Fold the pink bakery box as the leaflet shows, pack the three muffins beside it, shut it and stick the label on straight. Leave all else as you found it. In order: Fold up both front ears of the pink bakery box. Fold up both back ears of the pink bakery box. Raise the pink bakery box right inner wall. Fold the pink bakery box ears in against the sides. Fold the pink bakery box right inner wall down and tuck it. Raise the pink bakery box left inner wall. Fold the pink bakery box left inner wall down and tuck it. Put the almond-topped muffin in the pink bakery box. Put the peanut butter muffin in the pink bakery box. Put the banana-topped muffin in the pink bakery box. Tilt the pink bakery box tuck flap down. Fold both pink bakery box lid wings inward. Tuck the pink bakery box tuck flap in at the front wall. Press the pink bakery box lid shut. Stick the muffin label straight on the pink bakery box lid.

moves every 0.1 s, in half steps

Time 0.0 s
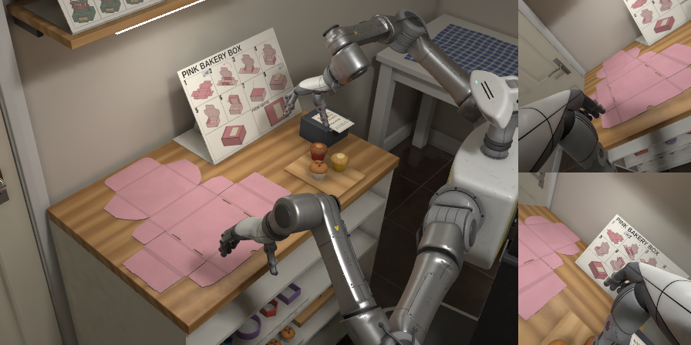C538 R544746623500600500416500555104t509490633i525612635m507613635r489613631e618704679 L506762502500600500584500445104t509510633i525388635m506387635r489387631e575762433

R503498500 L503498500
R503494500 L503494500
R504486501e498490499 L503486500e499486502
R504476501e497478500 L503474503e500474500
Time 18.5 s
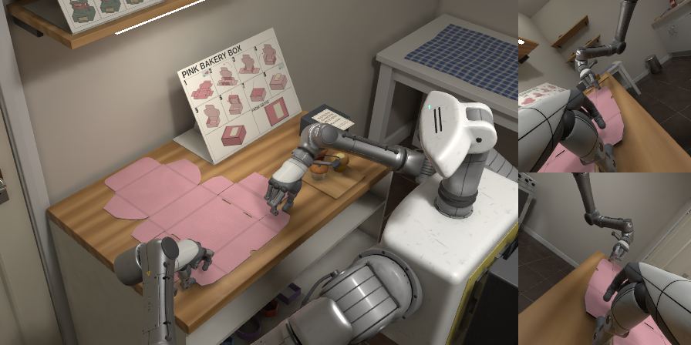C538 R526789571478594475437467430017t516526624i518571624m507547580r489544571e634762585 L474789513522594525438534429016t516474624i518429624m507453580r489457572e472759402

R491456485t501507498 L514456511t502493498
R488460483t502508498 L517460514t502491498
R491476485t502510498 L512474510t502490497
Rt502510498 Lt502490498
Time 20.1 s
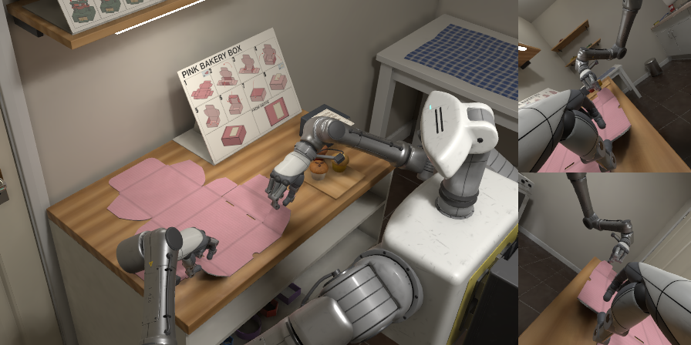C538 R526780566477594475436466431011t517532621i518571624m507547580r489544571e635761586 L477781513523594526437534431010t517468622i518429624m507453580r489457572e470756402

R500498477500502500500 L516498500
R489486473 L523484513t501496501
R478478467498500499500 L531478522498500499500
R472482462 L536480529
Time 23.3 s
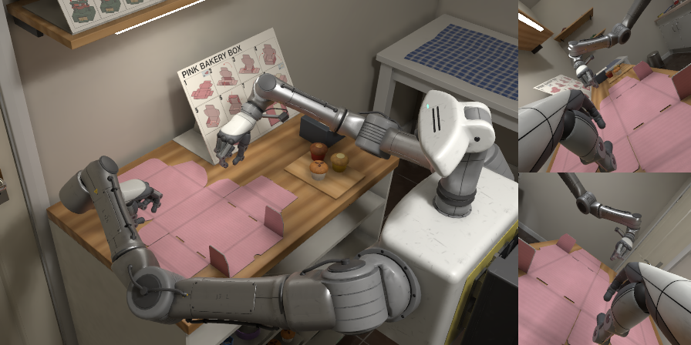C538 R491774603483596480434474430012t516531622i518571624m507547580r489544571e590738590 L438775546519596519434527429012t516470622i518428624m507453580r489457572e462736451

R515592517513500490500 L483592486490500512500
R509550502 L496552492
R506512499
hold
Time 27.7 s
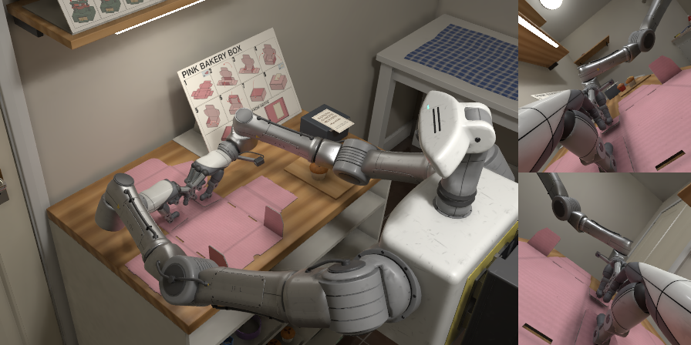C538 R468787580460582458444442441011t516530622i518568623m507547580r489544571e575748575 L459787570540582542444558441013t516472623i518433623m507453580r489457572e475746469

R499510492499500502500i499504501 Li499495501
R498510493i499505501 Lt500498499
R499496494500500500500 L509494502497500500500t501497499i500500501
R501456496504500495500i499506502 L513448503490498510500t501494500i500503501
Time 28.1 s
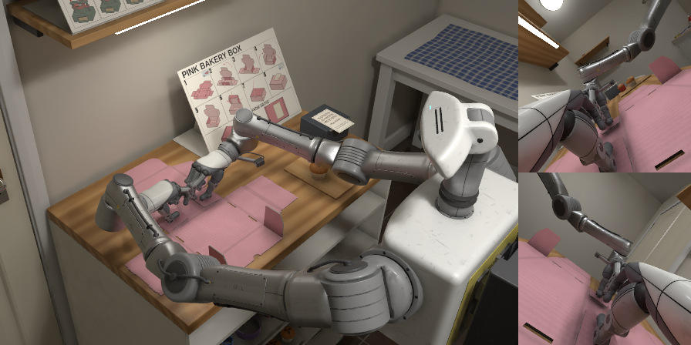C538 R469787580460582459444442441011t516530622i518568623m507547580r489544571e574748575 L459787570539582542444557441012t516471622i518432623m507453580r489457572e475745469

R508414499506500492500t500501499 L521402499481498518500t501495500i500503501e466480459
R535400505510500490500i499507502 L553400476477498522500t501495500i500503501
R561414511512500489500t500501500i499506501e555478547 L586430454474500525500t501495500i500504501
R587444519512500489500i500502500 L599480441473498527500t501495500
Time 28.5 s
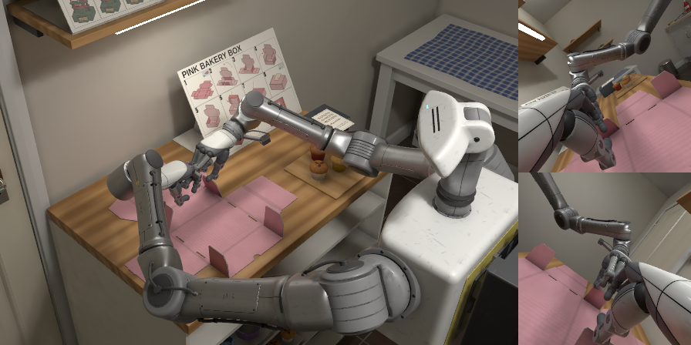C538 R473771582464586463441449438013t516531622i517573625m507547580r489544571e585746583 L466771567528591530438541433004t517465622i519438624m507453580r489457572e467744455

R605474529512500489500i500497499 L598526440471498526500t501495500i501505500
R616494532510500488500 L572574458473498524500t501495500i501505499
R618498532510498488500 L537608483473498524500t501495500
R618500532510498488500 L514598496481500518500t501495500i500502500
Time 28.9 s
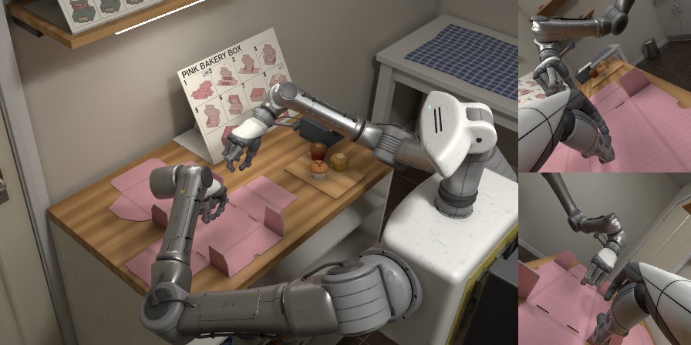C538 R499767589472592473437461433012t516531622i518572624m507547580r489544571e606748591 L482784556506600508434510425000t518458622i520444624m507453580r489457572e467749449

R618502532511500486500i500499500 L504560498t500499500i500501500
R613518530511500486500 L501534496499500502500t500493497i501507496m500500498r500500497
R604540528511498486500 L501526496t500497499i500505498m500500496
R575574525511498486500 L499526494t501491497i502509496r500500497
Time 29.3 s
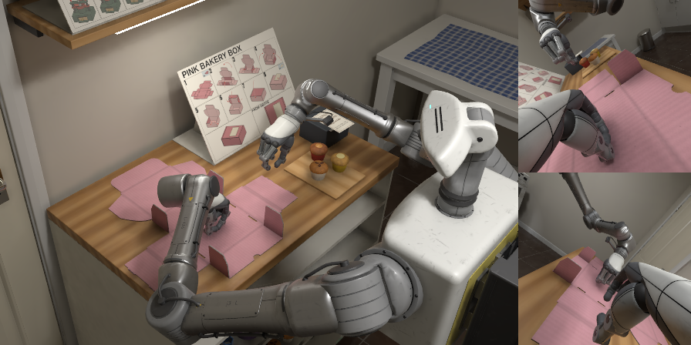C538 R520770596479596480434471431012t516531622i518571624m507547580r489544571e626748595 L483793556503600504434505425000t519457622i520445622m507453579r489457570e469751451

R539602522511500486500e522518492 L499526494t502481492i504518490m500500496r500500497
R514582514508500491500 Lt503473487i505524484m500500497r500500497
R505534504 Lt503474488m500500497r500500497
R501506498 Lt503474488m500500497r500499497
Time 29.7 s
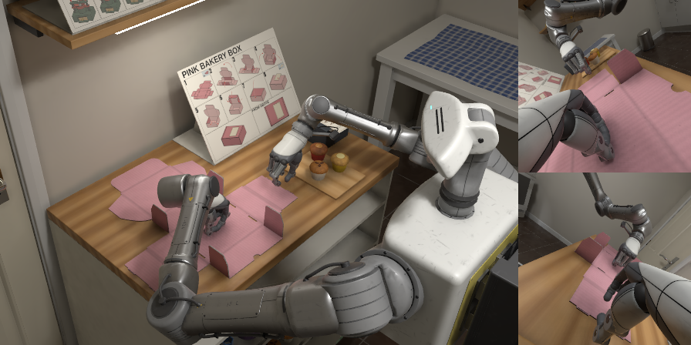C538 R529787600486598486433480429012t516531622i518571624m507547580r489544571e629751593 L482793556503600504434505425000t519456620i521447621m507453574r489456566e469751451

R498500499501500498500 Lt503474488m500500497r500499497
Lt503474488m500500497r500499497
R495512496501500498500 Lt503474488m500500497r500499497
R492530491503500497500 Lt503474488m500499497
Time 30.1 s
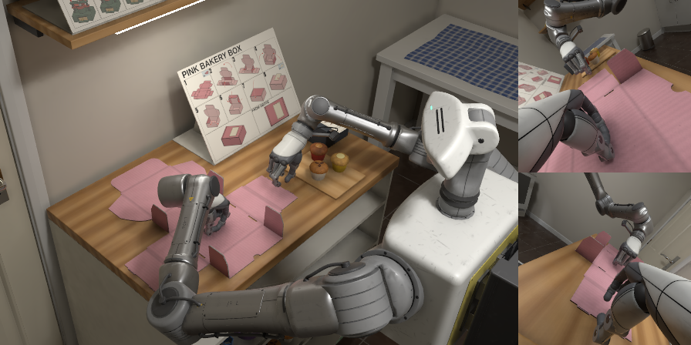C538 R529788600487598487432481429012t516531622i518571624m507547580r489544571e629751593 L482793556503600504434505425000t519456620i521447621m507453570r489455562e469751451

R492530491503500497500 Lt503474488r500499498
R493518492 Lt503474488r500499499
R493506492 Lt503474488m500499499r500499499
R492502491 Lt503474488
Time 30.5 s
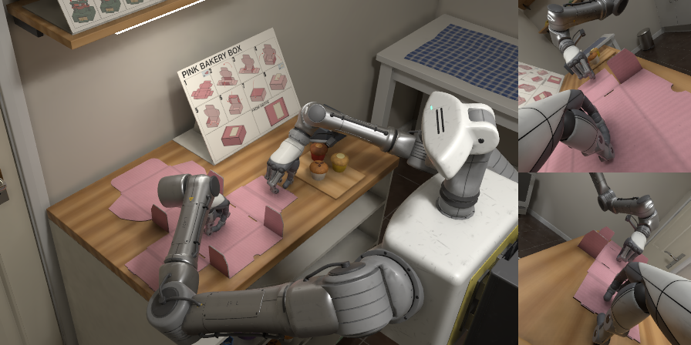C538 R527792598488599488432483429012t516531622i518571624m507547580r489544571e627753592 L482793556503600504434505425000t519456620i521447621m507452568r489454560e469751451

R493500492496500505500 Lt503474488
R495498496488500511500 Lt503474488
R497494497482500516500 Lt503474488
R498488499483500517500 Lt503474488
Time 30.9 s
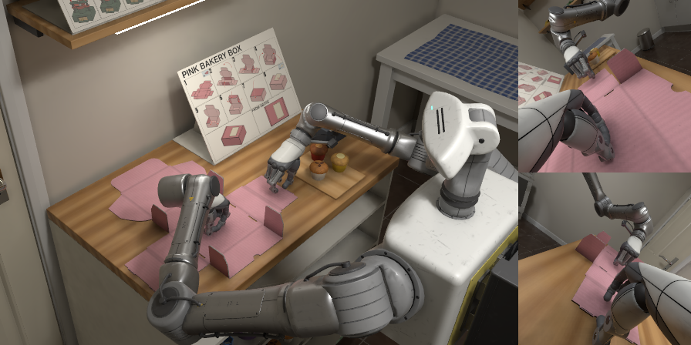C538 R527791597482597481433474430016t516527623i518571624m507547580r489544571e628755591 L482793556503600504434505425000t519456620i521447621m507451568r489454560e469751451

R497482497487500513500t501505500 Lt503474488
R495476496t501506499 Lt503474488
R493472492500498500500t501507499 Lt503474488
R489472488505498497500t501508498 Lt503474488
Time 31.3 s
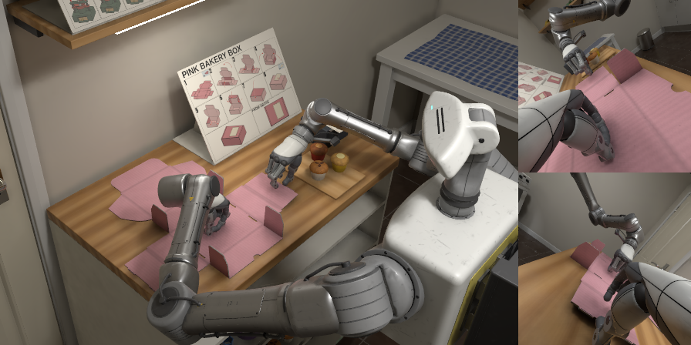C538 R527787597477594476435467432016t516527623i518571624m507547580r489544571e629755591 L482793556503600504434504425000t519456620i521447621m507451568r489454560e469751451

R486474486508500493500t502509498 Lt503474488
R483474483509500492500 Lt503474488
R486480486t502511498 Lt503474488
R490492490501500498500t502511497 Lt503474488
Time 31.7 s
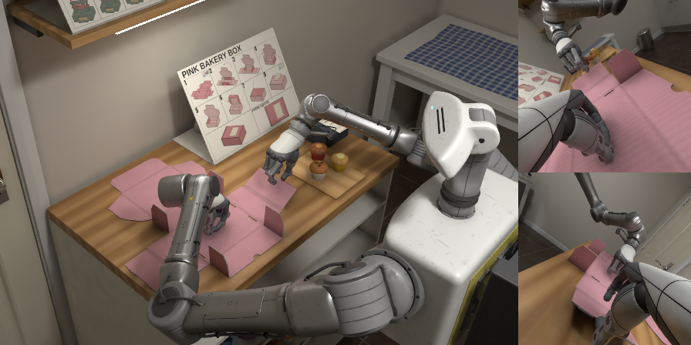C538 R525782596482597482433474430017t516526623i518571624m507547580r489544571e628752593 L482793556503600504434504425000t519456620i521447621m507451568r489454560e469751451

Rt502512497 Lt503474488
Rt502512497 Lt503474488
Rt502512498 Lt503474488
Rt502512498 Lt503474488
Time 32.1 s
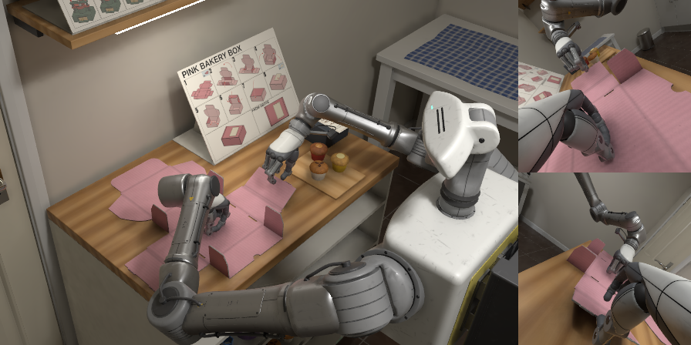C538 R525782596482597482433475430015t516528622i518571624m507547580r489544571e628751593 L482793556503600504434504425000t519456620i521447621m507451568r489454560e469751451

Rt502512498 Lt503474488
R490498490495498503500t502512498 Lt503474488
R486492486490498510500t502512498 Lt503474488
R481486479490498510500 Lt503474488
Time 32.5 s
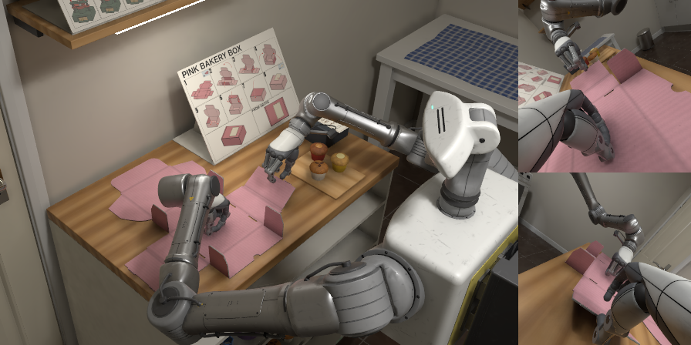C538 R524780595479596479434471431013t516530621i518571624m507547580r489544571e627752592 L482793556502600504434504425000t519456620i521447621m507451568r489454560e469751451

R476484473t502512499 Lt503474488
R471486469496500502500 Lt503474488
R472492467t501506501 Lt503474488
R472496467t500500503 Lt503474488
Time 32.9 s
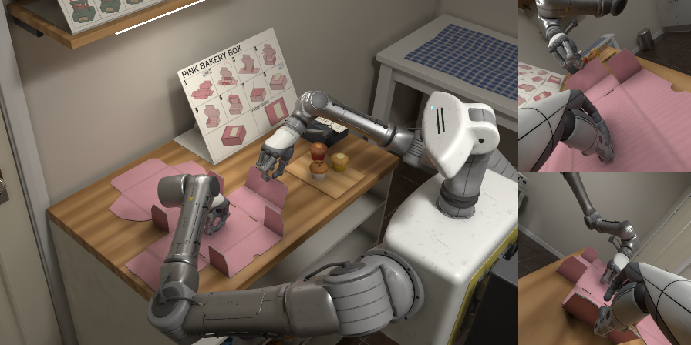C538 R520776591477595477435467432002t518541619i518571624m507547580r489544571e624752592 L482793556503600504434505425000t519456620i521447621m507451568r489454560e469751451

R472500467t499496504 Lt503474488
R477508474t498493504 Lt503474488
R487518484t499496504i500499500 Lt503474488
R495522493507500495500t499497503i500495500 Lt503474488
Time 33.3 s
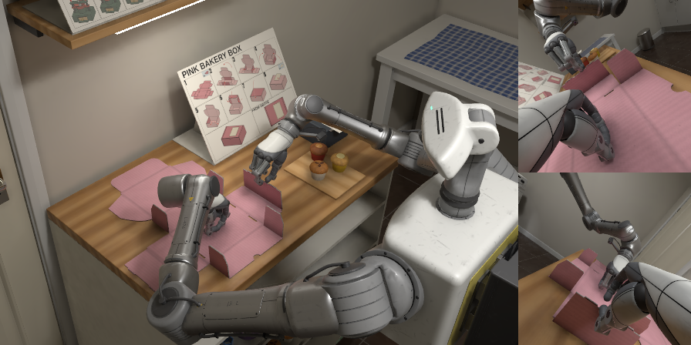C538 R515776585477594476435467432000t519544619i518571624m507547580r489544571e621753591 L482793556503600504434505425000t519456620i521447621m507451568r489454560e469751451

R501522498513500487500t499495503i501495500 Lt503474488
R500512503515500484500i501494500 Lt503474488
R502508504517500485500t500501500i500497500 Lt503474488
R500510503518500484500t500505499i500496498m500500499r500500499 Lt503474488
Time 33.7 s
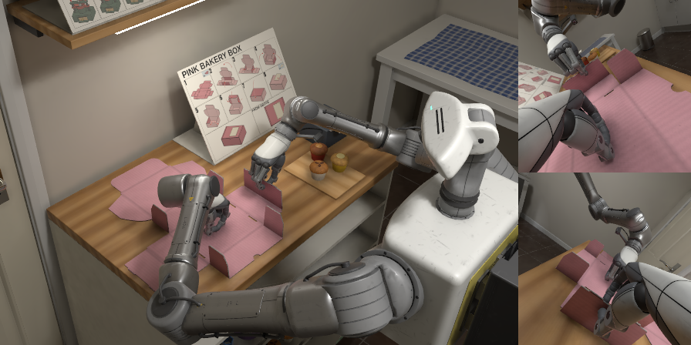C538 R516780587487598487432481429001t518539622i519565624m507547580r489544571e620751593 L482793556503600504434505425000t519456620i521447621m507451568r489454560e469751451

R500510503517500483500t501511497i501492496m500500497r500500497 Lt503474488
R500506503512500489500t502517493i503486492m500500496r500500497 Lt503474488
R500502500t502522489i504481488m500500496r500500497 Lt503474488
Rt502522488i504481488m500500497r500500497 Lt503474488
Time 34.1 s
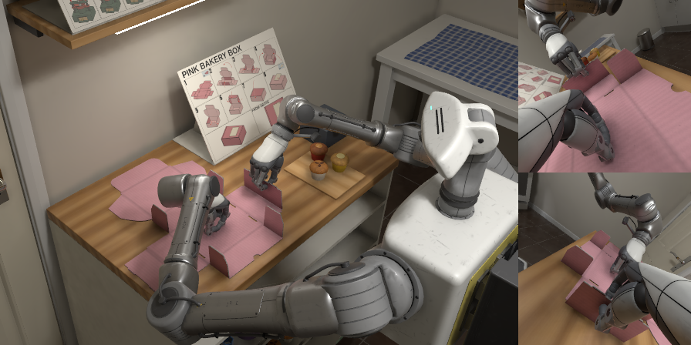C538 R517781588495600495431493428000t519545621i520560621m507547576r489544568e618748594 L482793556503600504434505425000t519456620i521447621m507451568r489454560e469751451

Rt503524488i504480488m500500497r500500497 Lt503474488
R493486492504500495500t503524488m500500497r500500497 Lt503474488
R489468486510498490500t503524488m500500497r500501497 Lt503474488
R481454479513498487500t503525487m500500497r500501497 Lt503474488
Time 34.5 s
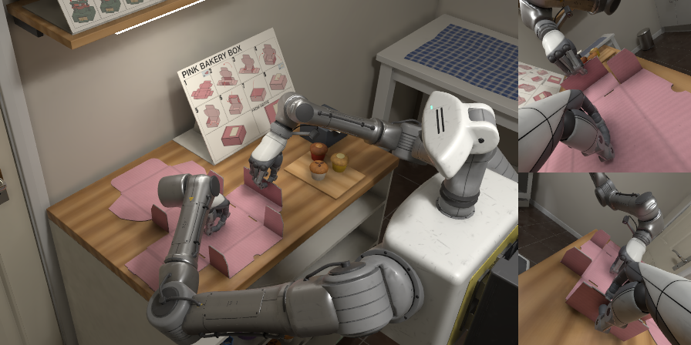C538 R516778587499600499431499428000t519545621i520559621m507547573r489544564e615745595 L482793556503600504434504425000t519456620i521447621m507451568r489454560e469751451

R475448474514500486500t503525487m500500497r500501497 Lt503474488
R467448465514500486500t503525487m500500497 Lt503474488
R460452457513498487500t503525486m500501498r500501498 Lt503474488
R455462453510498490500t503525486m500501498 Lt503474488
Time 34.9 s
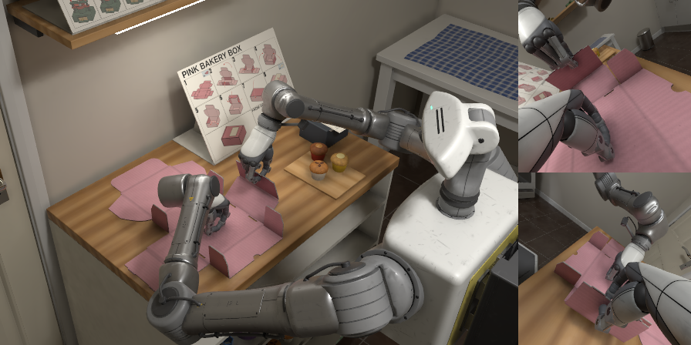C538 R511768581510599510431514429000t519545622i519560622m507547569r489545561e604737596 L482793556503600504434505425000t519456620i521447621m507451568r489454560e469751451

R454470452507498495500t503525486m500502499r500502499 Lt503474488
R465482464t503525487m500501499 Lt503474488
R481492479t503522488i504482488 Lt503474488
R506502505492500507500t501510496i502491496r500499500 Lt503474488
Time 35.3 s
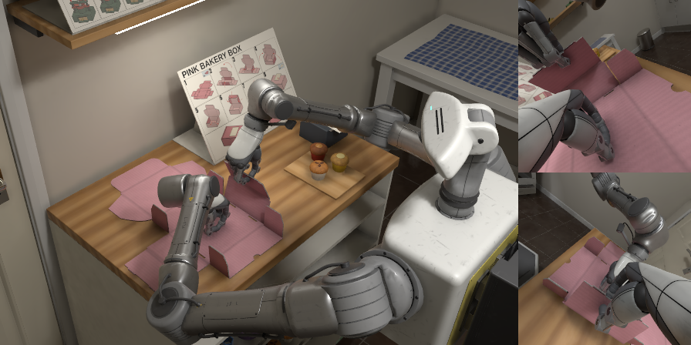C538 R504763574512598514432519429000t519545621i519560622m507549568r489547560e595734594 L482793556503600504434505425000t519456620i521447621m507451568r489454560e469751451

R527508527483500515500t500499500i500500501m500499500 Lt503474488
R540512540479500519500i500501500 Lt503474488
R540516540479498519500t500499500 Lt503474488
R533516535481498518500i500501499 Lt503474488
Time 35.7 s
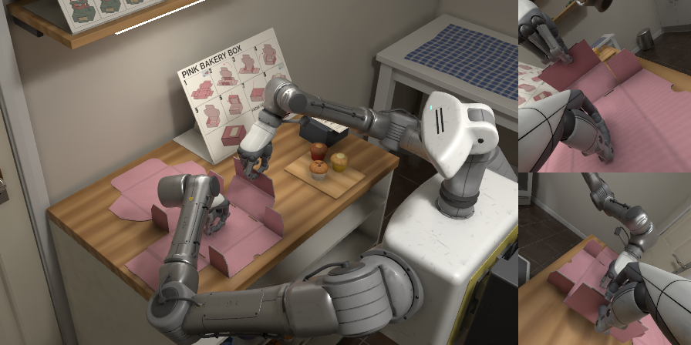C538 R509765580502600503431504428000t518543622i519561623m507548568r489546560e608740596 L482793556503600504434505425000t519456620i521447621m507451568r489454560e469751451

R529512531483500515500t500498500i500502500 Lt503474488
R522484523490500510500t499493499i499506500m500500502r500499502 Lt503474488
R516448515t498489500i498509501m500499506r500499506 Lt503474488
R521450481503500497500m500499509r500497507 Lt503474488
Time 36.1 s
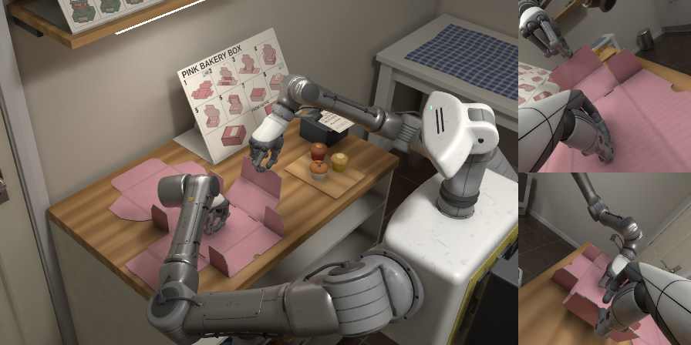C538 R515763586493599493432490428002t518539621i519565622m507548569r489545561e615740597 L482793556503600504434505425000t519456620i521447621m507451568r489454560e469751451

R532478438508500491500i499504501m500499508r500498507 Lt503474488
R537502414510500488500m500500506r500499505 Lt503474488
R530514406510500488500 Lt503474488
R518526409512500489500t500499500r500501502 Lt503474488
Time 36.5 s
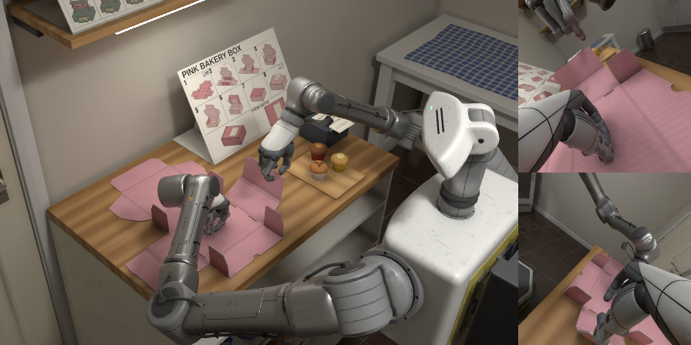C538 R523760570500600500431500428011t517531622i518571623m507547579r489543570e619740598 L482793556503600504434505425000t519456620i521447621m507451568r489454560e469751451

R505538411512500489500m499501501 Lt503474488
R498556426510500488500 Lt503474488
R493574448510500488500m500500501 Lt503474488
R494574472506500492500 Lt503474488
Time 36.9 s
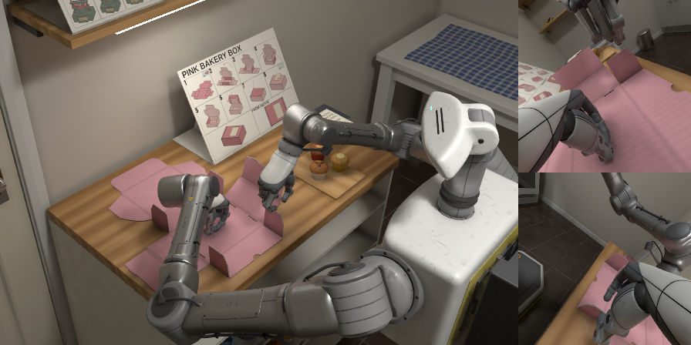C538 R524770556507599508431511428012t516531622i518571623m506547580r489544571e613746594 L482793556503600504434505425000t519456620i521447621m507451568r489454560e469751451

R498560490503500497500 Lt503474488
R500538497t500503500i500496500 Lt503474488
Rt501504500 Lt503474488
Ri501495500 Lt503474488
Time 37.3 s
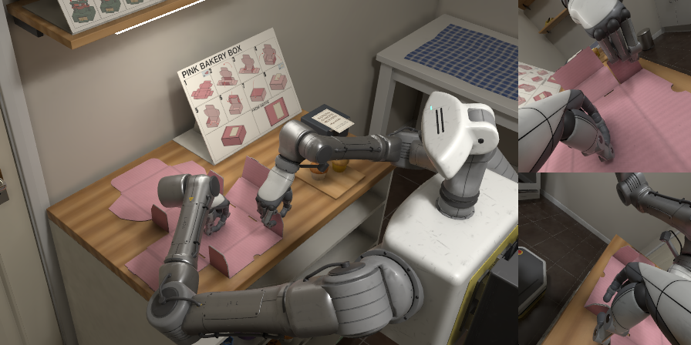C538 R523781554510599510432515428010t517532622i518569624m507547580r489544571e614750592 L482793556503600504434505425000t519456620i521447621m507451568r489454560e469751451

Rt501504500i501495500 Lt503474488
R500500500t501504500i501495500 Lt503474488
Ri500495500 Lt503474488
Rt500504500i500495500 Lt503474488
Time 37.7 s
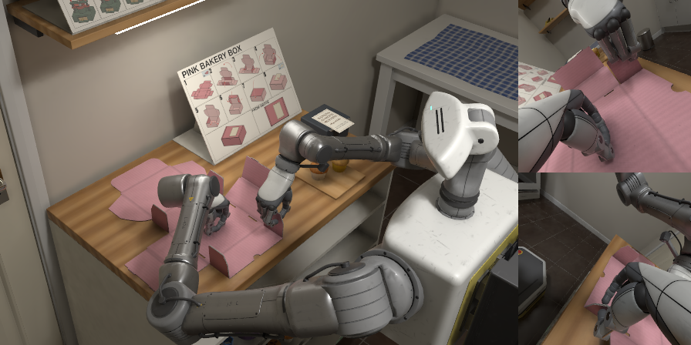C538 R523781554510599510432514428002t517537622i519563624m507547580r489544571e614750592 L482793556503600504434505425000t519456620i521447621m507451568r489454560e469751451

Rt500504500i500495500 Lt503474488
Rt501504501i501495500 Lt503474488
Rt501504501i501495500 Lt503474488
Rt500501500i500498499 Lt503474488
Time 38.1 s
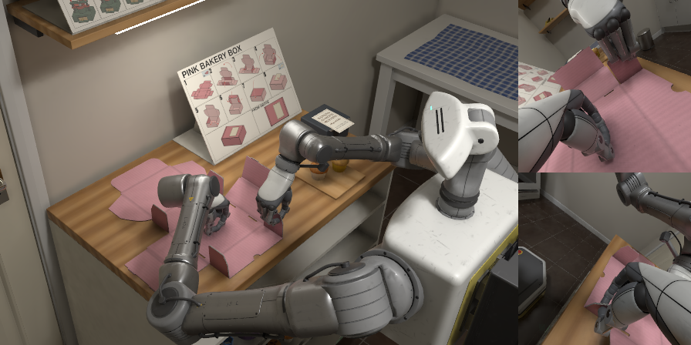C538 R523781554510599510432514428000t518541623i520558624m507547580r489544571e614750592 L482793556503600504434505425000t519456620i521447621m507451568r489454560e469751451

Rt501511495i502489493m500500498r500500498 Lt503474488
Rt502521489i504480486m500500496r500500497 Lt503474488
Rt503526486i506476482r500500497 Lt503474488
R491492505t503525487m500500497r500500497 Lt503474488
R477480515t503525486i506475482m500500497r500500497 Lt503474488
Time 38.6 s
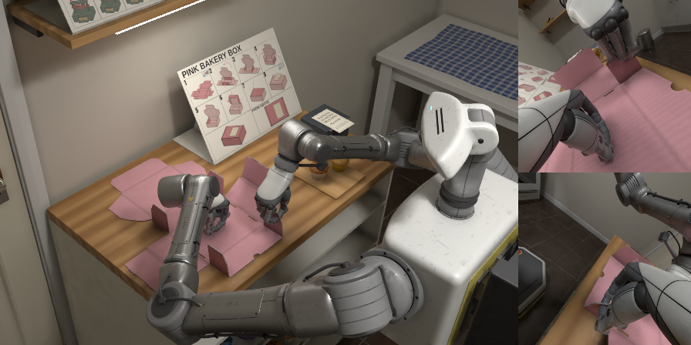C538 R523780554510599510432514428000t519543622i520557623m507547576r489544568e613750592 L482793556503600504434505425000t519456620i521447621m507451568r489454560e469751451

R466476529t503525487m500500497r500500497 Lt503474488
R459480538t503525487m500500497r500501497 Lt503474488
R455488543t503525487m500500497r500501497 Lt503474488
R454498547t503525487m500500497r500501497 Lt503474488
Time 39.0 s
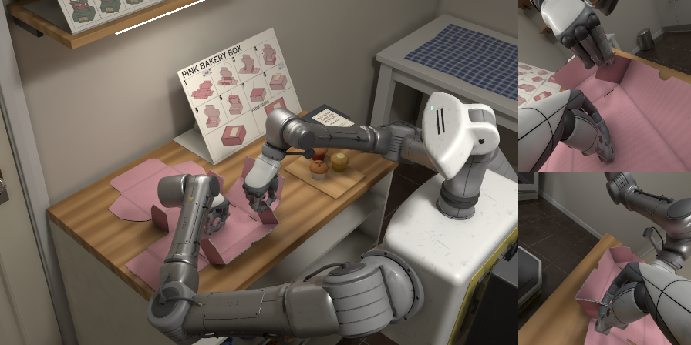C538 R514776562510599510432514428000t518543622i520556623m507547572r489545563e607745593 L482793556503600504434505425000t519456620i521447621m507451568r489454560e469751451

R455510546t503526487i505476483m500500497r500501497 Lt503474488
R456520544t503526487m500501497 Lt503474488
R461528538t503526487r500501498 Lt503474488
R469534532t502523488i504478485r500501499 Lt503474488
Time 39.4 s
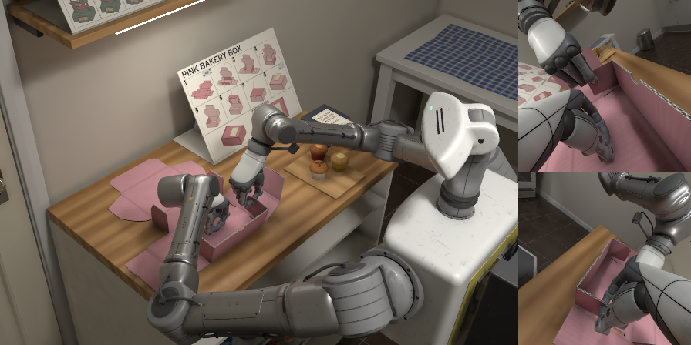C538 R505780570510599509432514428000t518543622i520556623m507548569r489546560e600744592 L482793556503600504434505425000t519456620i521447621m507451568r489454560e469751451

R481526520t501511495i502489494 Lt503474488
R492514509t500500501i500500501m500499501r500499501 Lt503474488
Rt500499500i499501500r500499501 Lt503474488
R500504500 Lt503474488
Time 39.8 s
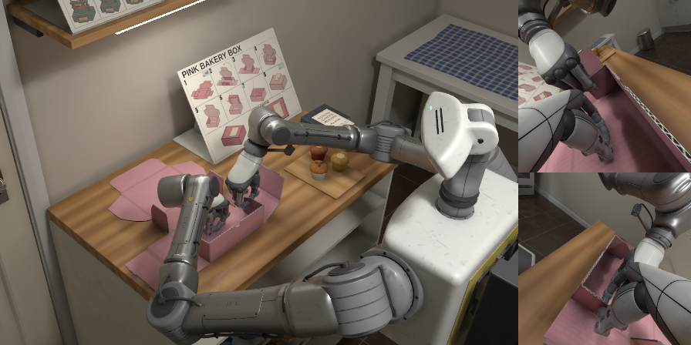C538 R504782572510599510432514428000t518541622i521557624m507547569r489545561e599744591 L482793556503600504434505425000t519456620i521447621m507451568r489454560e469751451

Rt500500499i499501499 Lt503474488
Rt500499500i499502500 Lt503474488
Rt499494500i498507500m500500502r500500502 Lt503474488
Rt498489500i497513500m500500506r500499506 Lt503474488
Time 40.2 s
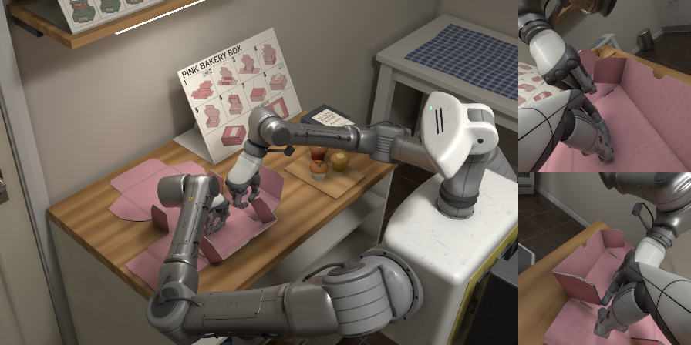C538 R503783572510599510432514428001t518537622i519562623m507547571r489545562e599744591 L482793556503600504434505425000t519456620i521447621m507451568r489454560e469751451

Ri498511500m500500507r500498507 Lt503474488
Rt499495500i499506500m499500507r500499506 Lt503474488
Rm499500505r500499504 Lt503474488
R500498500r500500503 Lt503474488
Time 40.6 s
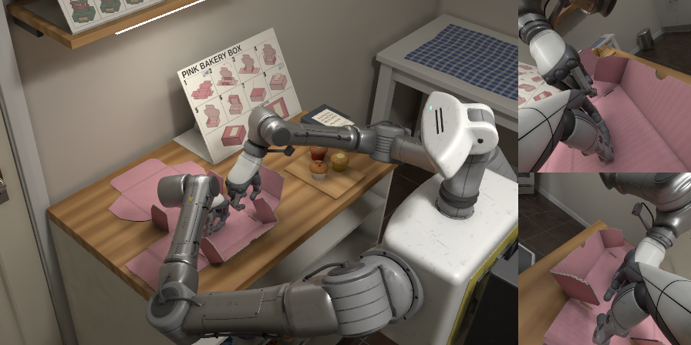C538 R503783572510599510432514428013t516530622i518571623m507547579r489543570e599744591 L482793556503600504434505425000t519456620i521447621m507451568r489454560e469751451

R495478503 Lt503474488
R490448510 Lt503474488
R468434530508500506500 Lt503474488
R441436557516500515500 Lt503474488
